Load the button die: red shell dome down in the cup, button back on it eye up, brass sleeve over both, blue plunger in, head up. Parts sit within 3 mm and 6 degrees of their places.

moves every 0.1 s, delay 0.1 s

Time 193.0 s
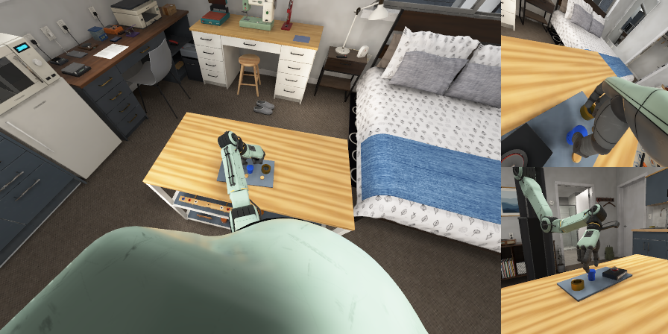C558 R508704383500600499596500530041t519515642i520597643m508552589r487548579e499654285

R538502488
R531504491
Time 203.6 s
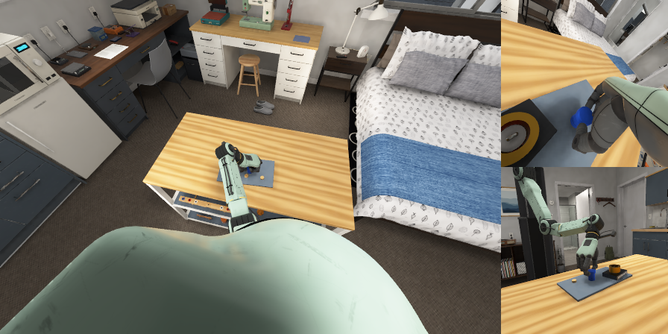C558 R502714377500600499595500531020t522528629i523583631m508552590r486548580e499658278

Rt501505498i501495497m500499496r500500496
Rt501507498i501494498
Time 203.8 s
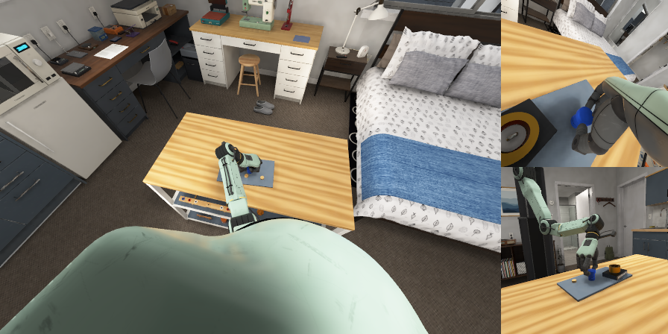C558 R502714377500600499595500531021t522528628i523582630m508552589r486549579e499658278

Rt501507499i501493498m500500496r500500496
R500496499i501492498m500500496r500500497
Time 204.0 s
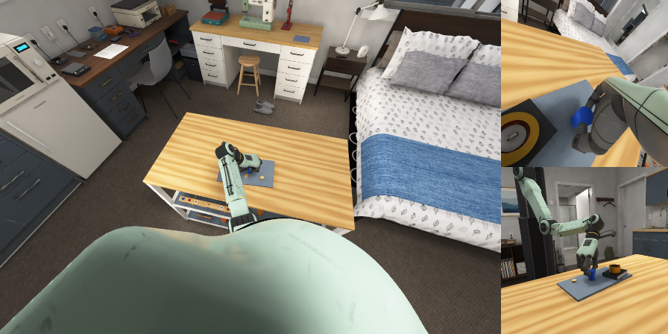C558 R502714377500600499595500531019t523529628i523582630m508552586r486548576e499658278

R500492499m500500496r500500497
R500485499t500507498m500500496r500501497
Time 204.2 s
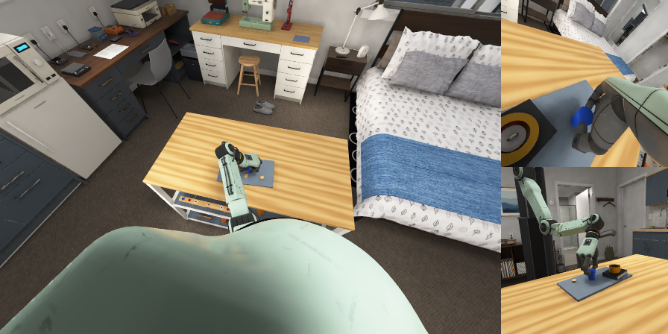C558 R502713377500600499595500531019t523529629i523581630m508552584r486549574e499658278

R500478499m500500496r500501497
R496471501
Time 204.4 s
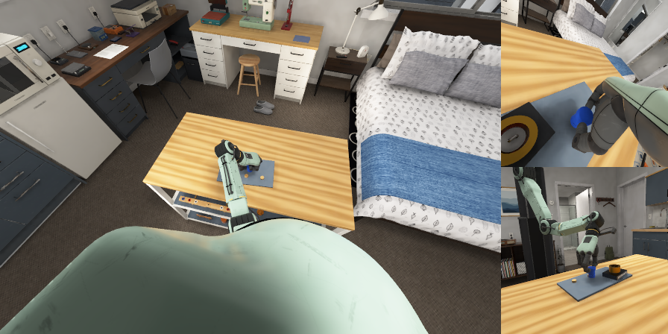C558 R501709377500600499595500531018t523529629i523581630m508552581r486549572e499658278

R489469504m500500496r500501497
R478475509
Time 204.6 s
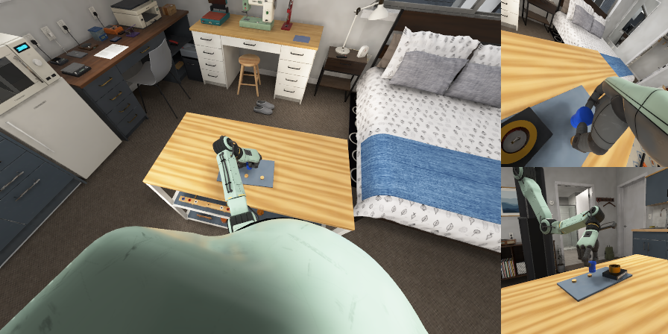C558 R500702378500600499595500531018t523530629i523581630m508552579r486550571e498657279

R469483514
R464491517m500502499r500501498
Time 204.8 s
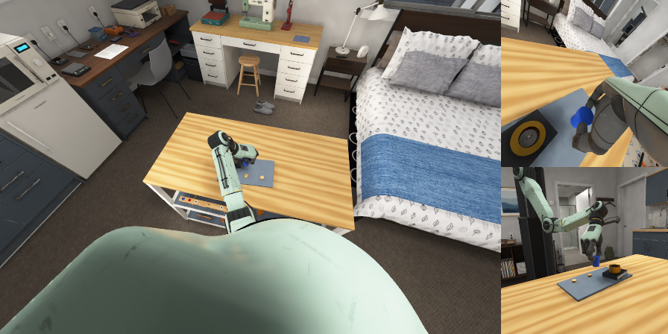C558 R494698381500600499595500531018t523530629i523581630m508552577r486550569e496655283

R464497516
R469500513
